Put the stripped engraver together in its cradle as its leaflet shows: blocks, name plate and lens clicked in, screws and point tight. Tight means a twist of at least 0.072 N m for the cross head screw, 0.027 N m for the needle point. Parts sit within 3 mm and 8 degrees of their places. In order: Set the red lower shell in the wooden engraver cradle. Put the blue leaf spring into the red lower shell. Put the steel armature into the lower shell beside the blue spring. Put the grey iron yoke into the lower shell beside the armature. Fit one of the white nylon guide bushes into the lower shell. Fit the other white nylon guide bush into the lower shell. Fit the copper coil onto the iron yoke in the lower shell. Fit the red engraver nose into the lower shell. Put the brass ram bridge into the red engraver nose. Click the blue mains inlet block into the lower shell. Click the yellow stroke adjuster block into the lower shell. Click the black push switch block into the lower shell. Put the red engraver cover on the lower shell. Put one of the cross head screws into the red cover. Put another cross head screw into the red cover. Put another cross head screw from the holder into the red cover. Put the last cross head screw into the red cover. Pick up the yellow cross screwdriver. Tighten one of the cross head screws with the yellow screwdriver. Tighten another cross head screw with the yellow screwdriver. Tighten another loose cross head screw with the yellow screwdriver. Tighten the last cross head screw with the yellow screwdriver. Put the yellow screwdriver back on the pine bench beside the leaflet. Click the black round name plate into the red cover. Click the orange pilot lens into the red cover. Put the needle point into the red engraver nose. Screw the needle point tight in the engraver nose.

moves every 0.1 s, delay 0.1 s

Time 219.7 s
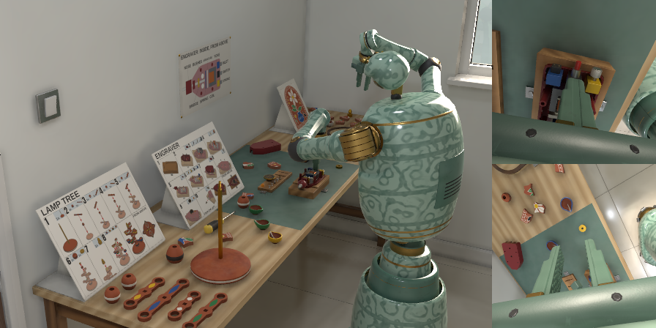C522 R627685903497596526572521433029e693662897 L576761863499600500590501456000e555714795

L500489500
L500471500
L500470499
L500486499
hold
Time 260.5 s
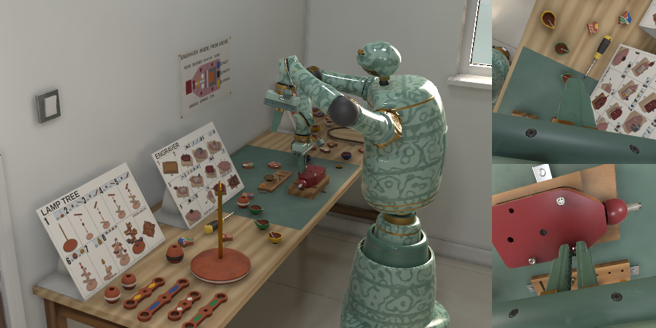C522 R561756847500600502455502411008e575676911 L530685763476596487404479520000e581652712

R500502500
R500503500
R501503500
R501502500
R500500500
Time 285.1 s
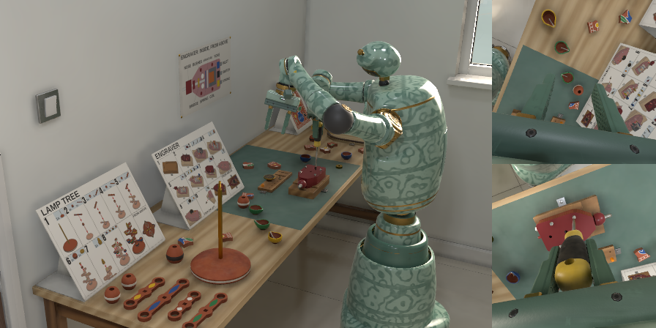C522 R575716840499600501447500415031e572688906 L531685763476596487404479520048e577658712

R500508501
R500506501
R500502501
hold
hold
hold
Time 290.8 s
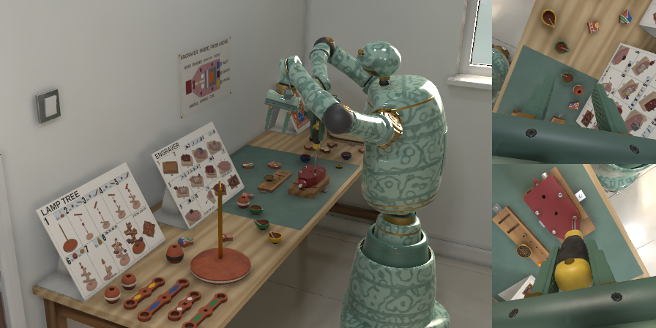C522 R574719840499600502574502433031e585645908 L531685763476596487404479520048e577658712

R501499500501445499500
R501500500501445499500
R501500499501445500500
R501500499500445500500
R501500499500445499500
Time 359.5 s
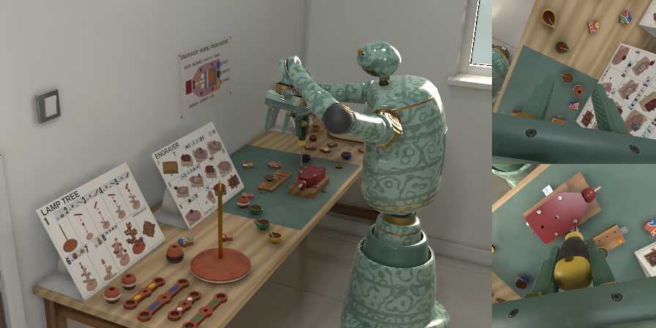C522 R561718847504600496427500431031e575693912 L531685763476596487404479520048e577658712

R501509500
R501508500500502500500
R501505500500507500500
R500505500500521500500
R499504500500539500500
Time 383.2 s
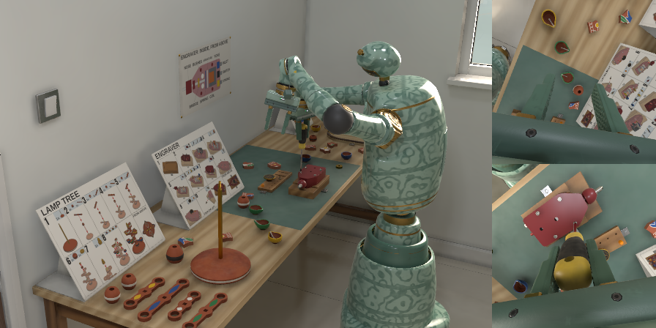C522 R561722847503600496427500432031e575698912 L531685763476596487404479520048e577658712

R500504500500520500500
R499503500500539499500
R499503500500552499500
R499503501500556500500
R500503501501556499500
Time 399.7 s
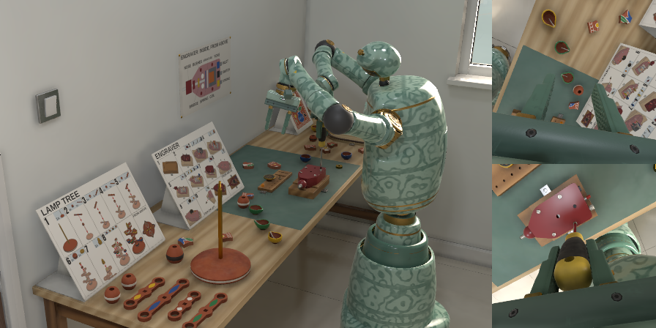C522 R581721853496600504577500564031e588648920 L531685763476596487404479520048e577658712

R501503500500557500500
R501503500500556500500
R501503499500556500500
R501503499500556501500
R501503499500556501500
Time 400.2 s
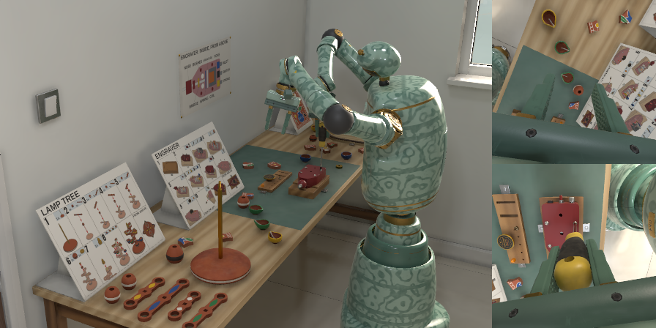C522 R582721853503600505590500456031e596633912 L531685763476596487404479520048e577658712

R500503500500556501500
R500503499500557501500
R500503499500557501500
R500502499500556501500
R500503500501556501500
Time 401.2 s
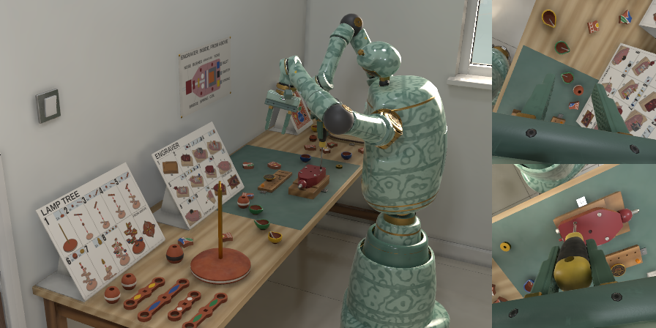C522 R582721852505600496440500420031e610618898 L531685763476596487404479520048e577658712

hold
R500499501501498501500
R500494501501494501500
R500491501501481500500e491508518
R501494500500462499500e472527537
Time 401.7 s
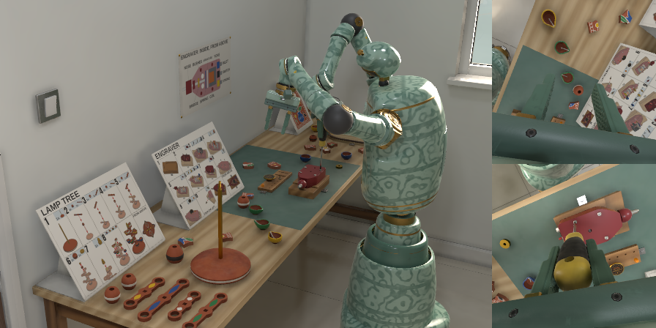C522 R582720852504600498446500416031e611618898 L531685763476596487404479520048e577658712

R500498501500449499500e464537539
R499500501500445499500
R500500500500445500500
R501500500501446500500
R500499501501445499500
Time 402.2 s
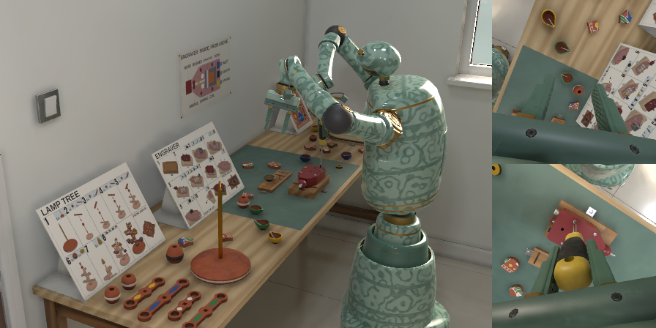C522 R582719853504600504548502412031e595635914 L531685763476596487404479520048e577658712

R499499501501445499500
R500500500500445499500
R501500500500445500500
R500500500500445500500
R500500500501445500500
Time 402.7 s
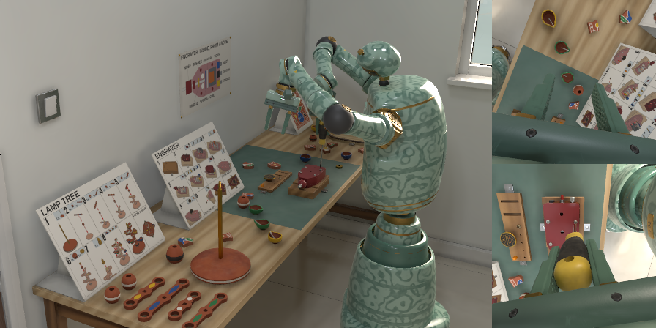C522 R582719853499600507599502487031e589645918 L531685763476596487404479520048e577658712

R500500500501445499500
R500500499501444499500
R500500499500444500500
R500499499500445500500
R500499500500445499500
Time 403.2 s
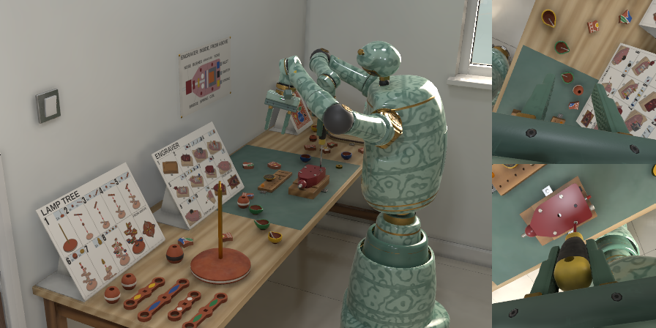C522 R581719853493600504552500585031e583662922 L531685763476596487404479520048e577658712

R500500499500445499500e493533505
R501500499500445500500
R501500499500445500500
R501500499501445500500e495533499
R502500499501444500500
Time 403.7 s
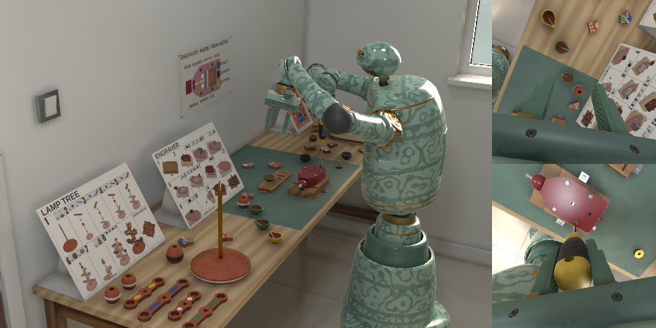C522 R581719852493600498453499588031e580679924 L531685763476596487404479520048e577658712

R501500499500444500500
R501500500500445500500e499520498
R501499500500445500500e500506501
R502499500501444500500e500500501
R502499500501445500500e500500499
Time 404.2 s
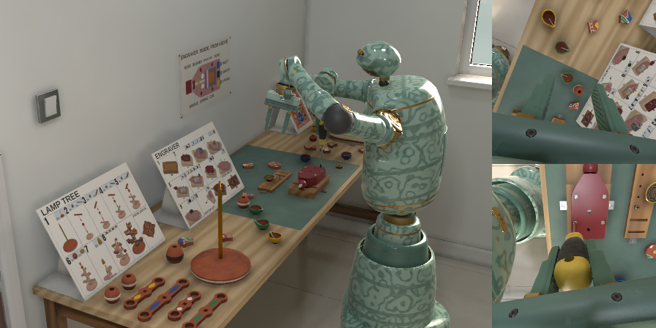C522 R581719852499600495400499503031e579688923 L531685763476596487404479520048e577658712

R501499500500445499500
R501500500500444499500
R501500501500444500500
R501500500500457500500
R501500500501480500500
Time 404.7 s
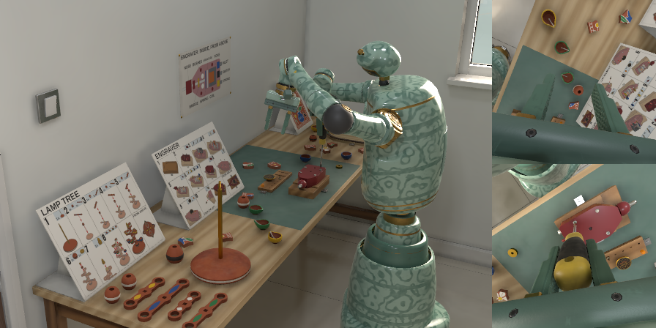C522 R582719852504600497442500419031e578694920 L531685763476596487404479520048e577658712

hold
R501499500500500500500
hold
R501500500
R501502500
R501505500
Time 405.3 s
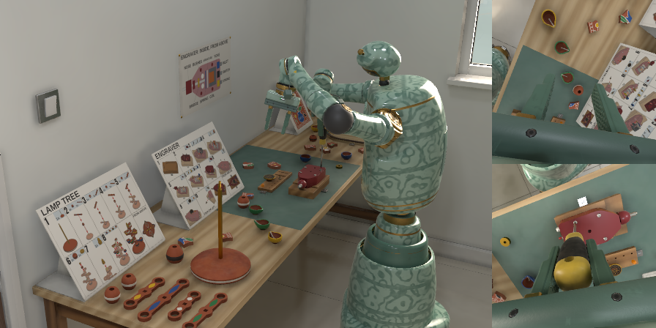C522 R582719852505600497446500416031e578694919 L531685763476596487404479520048e577658712

R501507500
R501507500500503500500
R500505500500507500500
R500502500500520499500
R500502500500539499500
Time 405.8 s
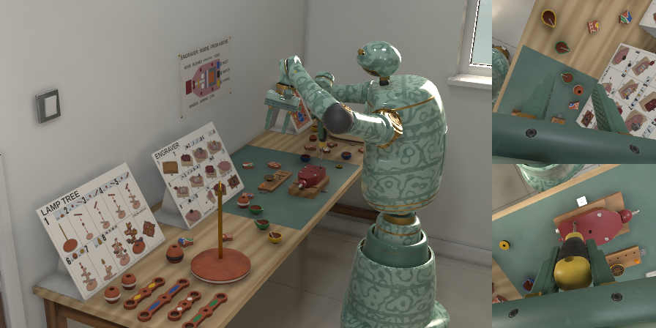C522 R582722852504600497441500419031e578696919 L531685763476596487404479520048e577658712

R500503500500551500500
R500503500501555500500
R499503501501556499500
R499503501501556499500
R499503502501556499500
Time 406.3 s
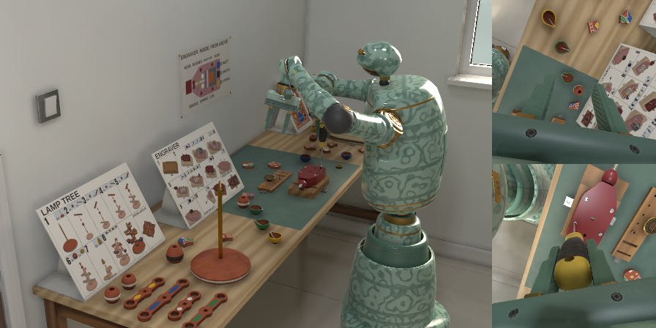C522 R581721852500600494400499495031e580687925 L531685763476596487404479520048e577658712

R500503501502556499500
R501503501502557498500
R501503501501556498500
R501503502501556498500
R502503501501556498500
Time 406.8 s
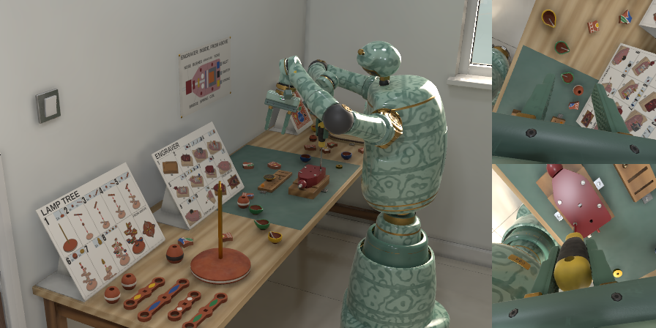C522 R580721853494600497454500589031e583667926 L531685763476596487404479520048e577658712

R502504501501556498500
R502503501500556498500
R503503501500557498500
R503503500500556499500
R502503500500556499500
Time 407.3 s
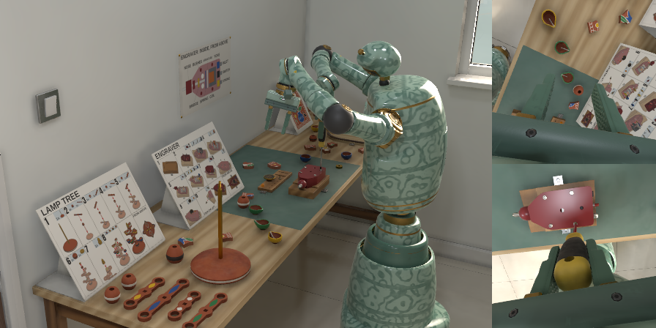C522 R581721853494600503545500589031e586654922 L531685763476596487404479520048e577658712

R502503500499556499500
R502503500499557499500
R502504499499557499500
R502503499499556500500
R502503499499556500500
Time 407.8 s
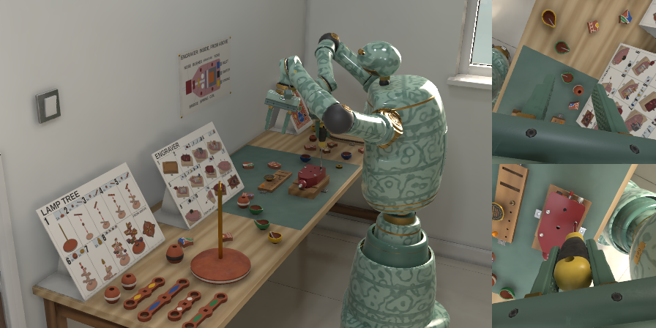C522 R581721853500600506600500495031e593638914 L531685763476596487404479520048e577658712

R501503499499556500500
R501503499500556500500
R501503499500557500500
R501503499500556501500
R501503499500556501500
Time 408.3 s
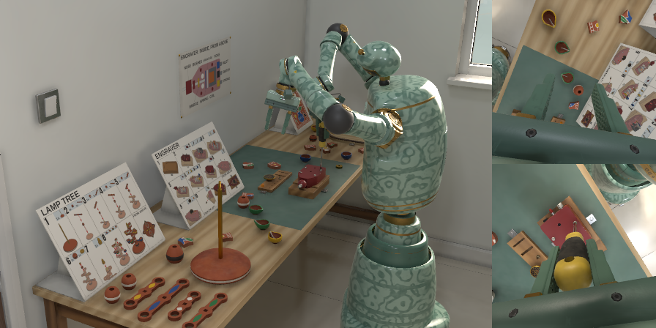C522 R582721853505600503546501411031e601627907 L531685763476596487404479520048e577658712

R500503499500557501500
R500503499500556500500
R500502499500556500500
R500502500500544501500
R500502500500522501500
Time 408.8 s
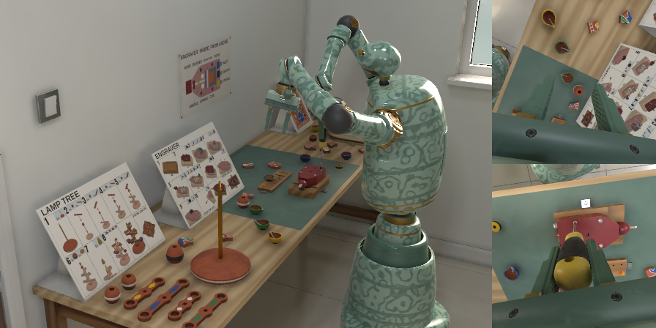C522 R582721852505600498456500410031e608620899 L531685763476596487404479520048e577658712

hold
hold
R500497500501496500500
R501492500501489500500
R502492500500471500500e484517529
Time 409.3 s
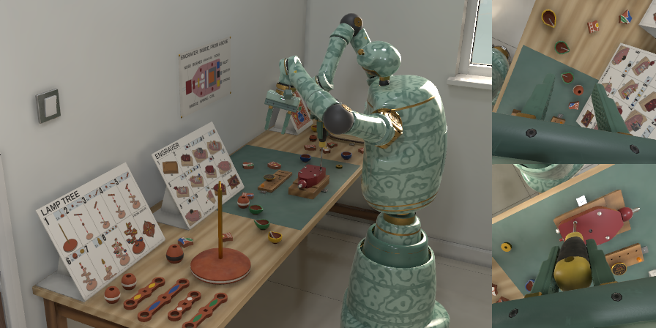C522 R582721852505600498443501418031e610618898 L531685763476596487404479520048e577658712

R502497500500454499500e465536544
R498500502500447499500
R498500501500445500500
R501499500500445500500
R501499500500445499500
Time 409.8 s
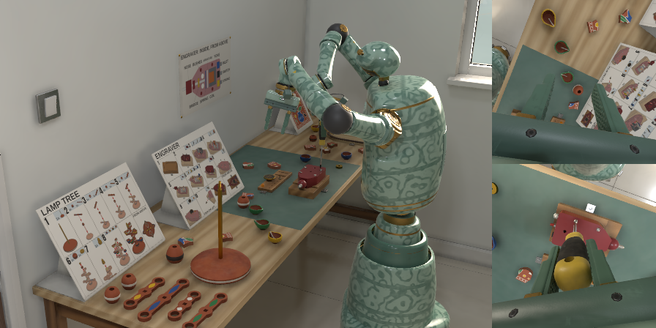C522 R582719853505600502518501402031e598632912 L530686763476596487404479520048e577658712

R500500501500445499500
R500500501500445500500
R500500500500445500500
R500500500501445500500
R500500500501445500500
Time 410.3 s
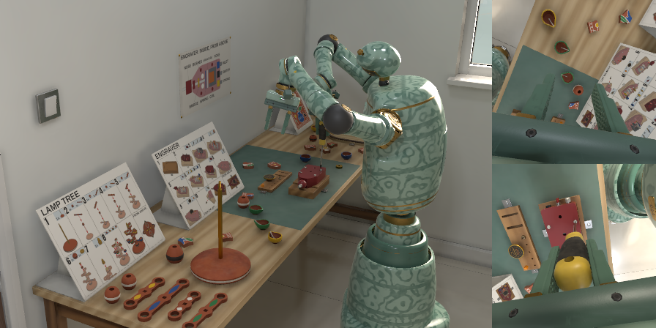C522 R582719853501600506594501467031e590644918 L531685763476596487404479520048e577658712

R500500500500444499500
R500500500500444499500
R500500500500445500500
R500499499500445500500
R500499499500445500500
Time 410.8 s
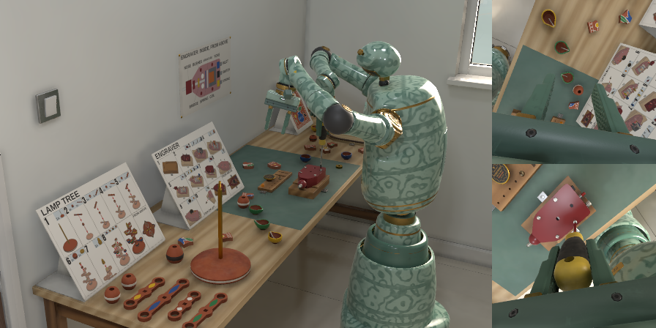C522 R581719853495600505576501565031e584658922 L531685763476596487404479520048e577658712

R500500499500445500500e492533503
R500500499500445500500
R501500500500445500500
R501500500500445500500
R501500499500445500500e496532498
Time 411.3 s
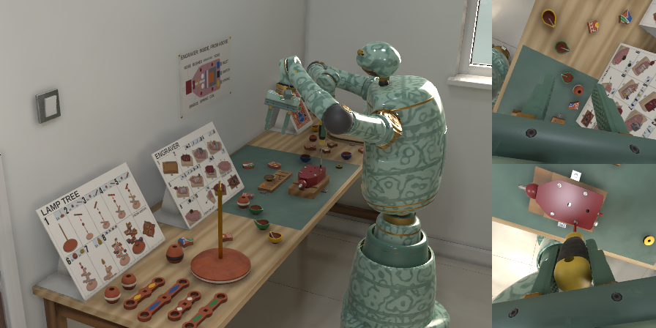C522 R581719853493600499482500598031e580675924 L531685763476596487404479520048e577658712

R501500499501444500500
R501500499501444500500
R502499500500445500500e500513499
R502499500500445500500e501502502
R501500500500445500500e501499502
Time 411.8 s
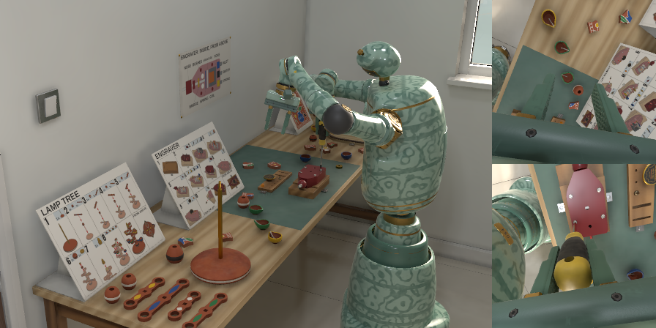C522 R581719852497600495406499533031e579688923 L531685763476596487404479520048e577658712

R501500500500444499500e499503499
R501499501500444499500
R501499501500444500500
R501500501500448500500
R502500500500468500500
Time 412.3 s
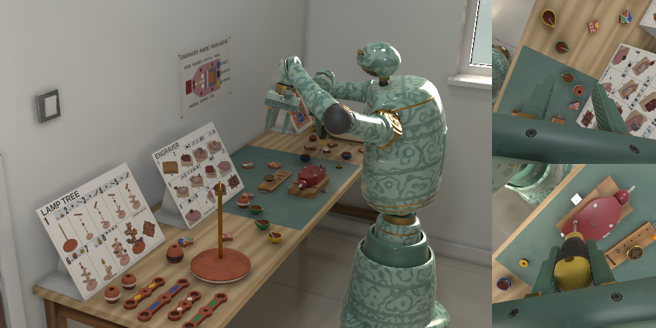C522 R581719853504600496424500435031e578692921 L531685763476596487404479520048e577658712

hold
hold
R500499500500500500500
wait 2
R501500500
R501501500
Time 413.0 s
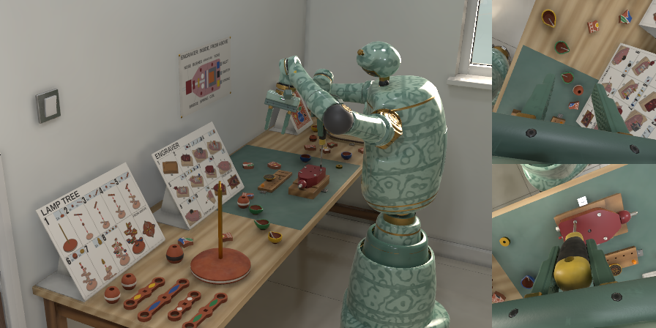C522 R582719853505600497446500416031e578694920 L531685763476596487404479520048e577658712

R500503500
R500506500
R501508500500501500500
R501506500500505500500
R501504500501512500500
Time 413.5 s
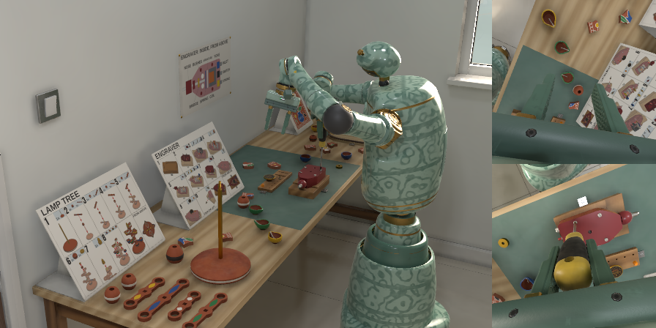C522 R582722853505600497445500416031e578696920 L531685763476596487404479520048e577658712

R500504500501529500500
R499503500501546500500
R499503500501555500500
R499503501501556500500
R499503501501556499500
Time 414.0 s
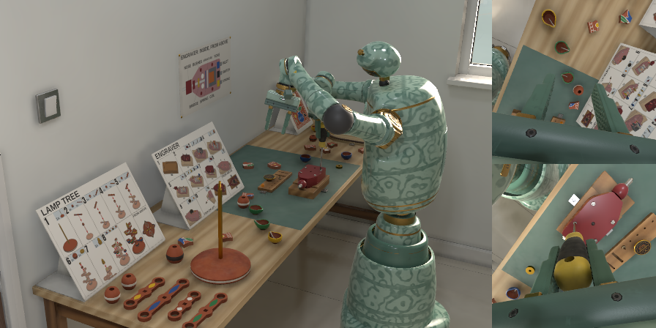C522 R581722852502600495407500464031e579690923 L531685763476596487404479520048e577658712

R499503501502556499500
R500503501502556499500
R500503501502556499500
R500503501502556499500
R501504501501556499500
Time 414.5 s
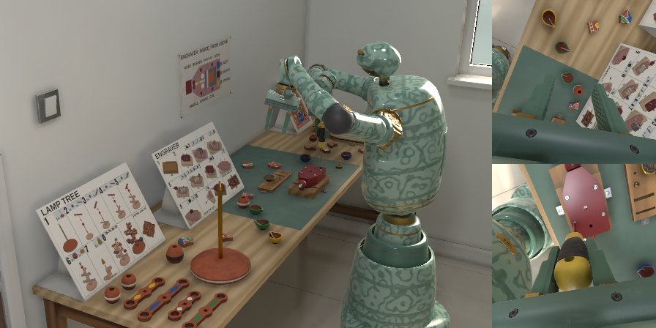C522 R580722852496600496429500570031e582672926 L531685763476596487404479520048e577658712

R501503502501556499500
R501503501501556499500
R501504501501556498500
R502503501500557499500
R502503501500557499500
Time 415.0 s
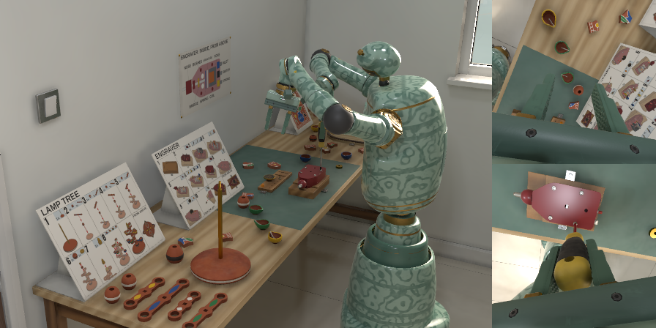C522 R580722853495600501525500597031e586655923 L531685763476596487404479520048e577658712

R502503500500556499500
R502503499500556499500
R502504499500556499500
R501503500499556500500
R501503500499557500500
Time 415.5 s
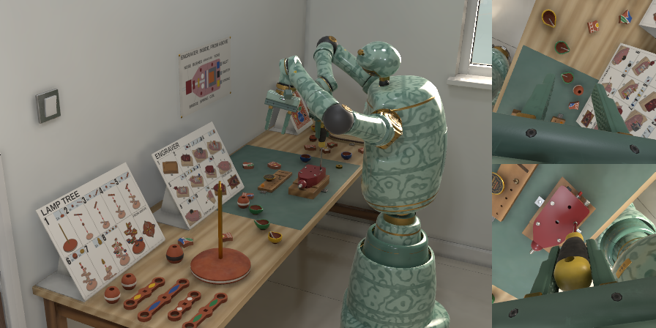C522 R581722853499600506596500527031e591641916 L531685763476596487404479520048e577658712

R501503499499557500500
R501503499500556501500
R501503499500556501500
R501503499500556501500
R500503499500557501500
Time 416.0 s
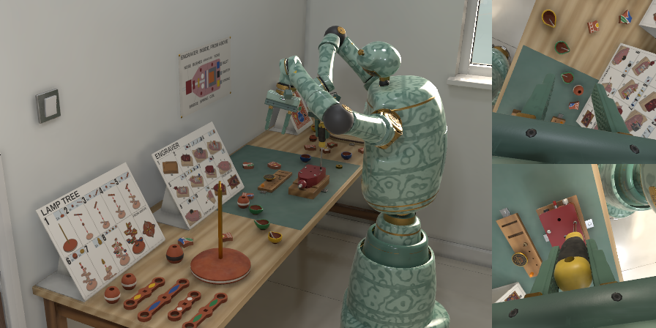C522 R582722853503600505579500438031e597632911 L531685763476596487404479520048e577658712

R500503499500556501500
R500503499500556501500
R500503499500556501500
R500503499501557501500
R500503499501553501500
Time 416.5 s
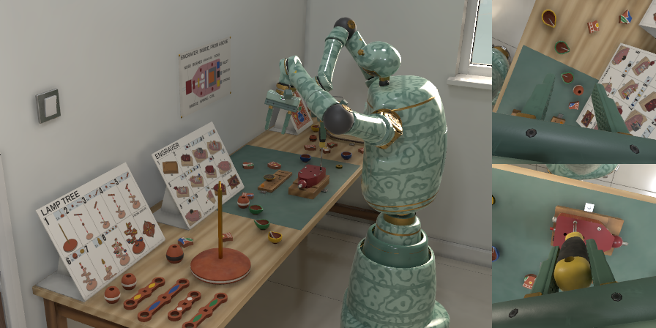C522 R582722852506600499486500401031e605622902 L531685763476596487404479520048e577658712

R500502500500533501500
R500502501500512501500
hold
hold
R500497500501496501500
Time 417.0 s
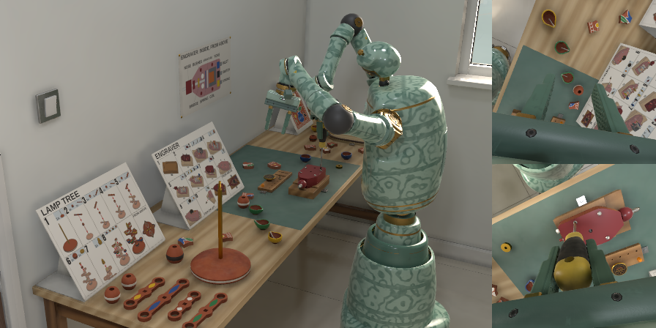C522 R582722852505600497440500420031e610618897 L531685763476596487404479520048e577658712

R501492499501489501500e496503511
R501493499501472500500e479519531
R501497500500454499500e463538544
R499500502500446499500e462545540
R499499501500445499500
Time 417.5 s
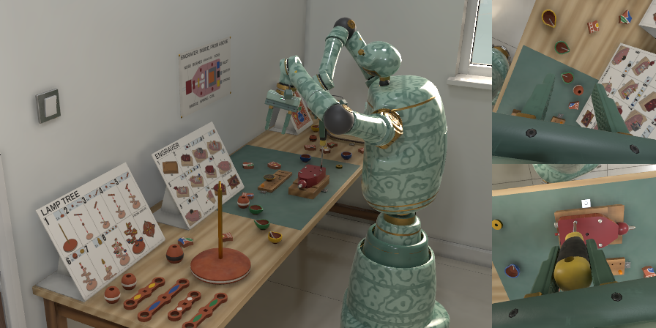C522 R583719852505600500477501403031e602626908 L531685763476596487404479520048e577658712

R501499500500445499500
R501500500500445500500
R500500501500445500500
R500500501501445499500
R500500500501445499500
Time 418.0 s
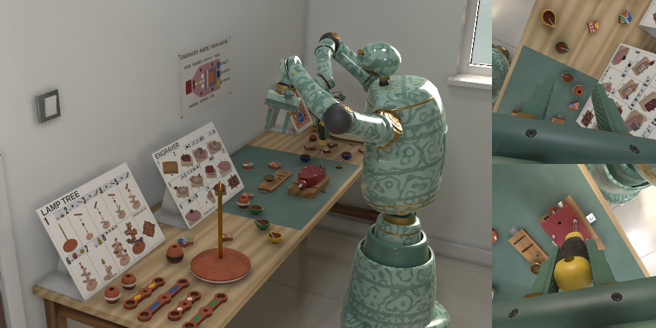C522 R582719853502600506579502439031e589644918 L531685763476596487404479520048e577658712

R500500500500445500500
R500500500500445500500
R500500500500445499500
R500499500501445499500
R500499500501445500500
